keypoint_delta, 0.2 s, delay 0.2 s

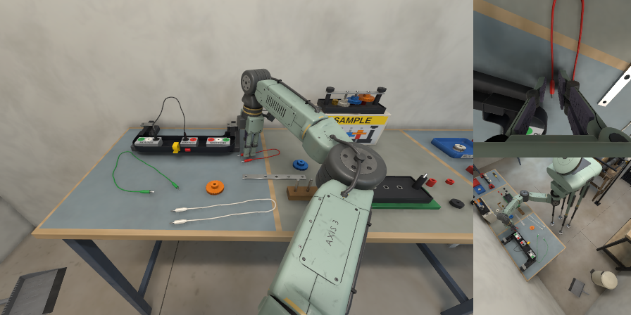R 42 418 585, -6 100 -1, 33 1 -94, 21. Base. Head 0 38. Camera 442, 0 61 79, 100 0 0

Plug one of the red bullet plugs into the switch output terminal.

R500506500507500480493500520
